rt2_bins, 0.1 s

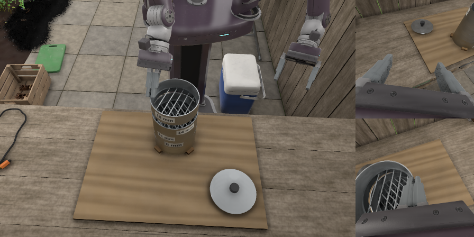R 482 -273 249, 67 -27 -69, -37 -93 1, 4. L 479 206 206, 66 -49 -57, -67 -73 -14, 94. Camera 994 -293 826, -57 11 -81, 19 98 1

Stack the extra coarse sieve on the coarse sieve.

0 128 128 125 128 128 128 255 128 128 128 128 128 128 0
